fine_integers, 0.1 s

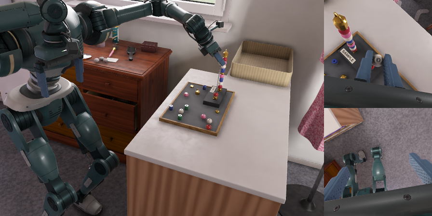R 362 -205 302, 0 0 -100, 0 -100 0, 110. L 556 462 219, 45 46 -76, 72 -70 0, 20. Base. Camera 991 -664 685, -46 72 -52, 82 56 5
36241,-20483,30179,31415,-1,-5,11000,55614,46223,21867,-25089,-10635,-9201,2024,0,0,0

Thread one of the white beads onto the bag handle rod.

36277,-20473,30153,31415,-2,-7,11000,55686,46292,17766,-25088,-10625,-9213,48,1,8,-3
